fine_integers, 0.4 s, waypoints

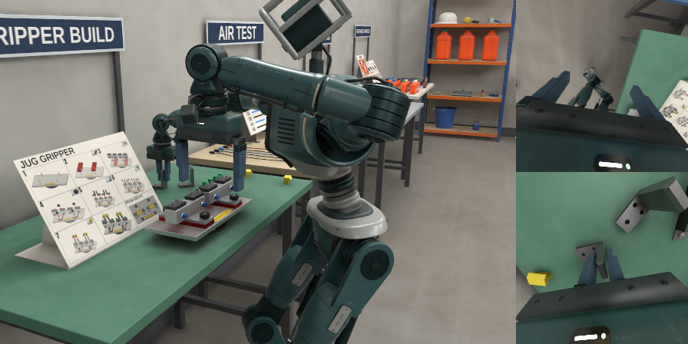R 389 -594 44, 1 2 -100, -82 57 0, 20. L 381 383 316, 0 0 -100, 71 -71 0, 110. Base. Camera 532 1264 578, -25 -93 -27, -96 26 0
38949,-59428,4414,-14488,27727,194,1952,38124,38282,31573,28991,12013,-4,11000,0,0,0

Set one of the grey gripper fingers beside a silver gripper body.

38944,-59372,4810,-14494,27727,184,0,38171,38266,31537,28991,12014,-3,11000,-2,3,1
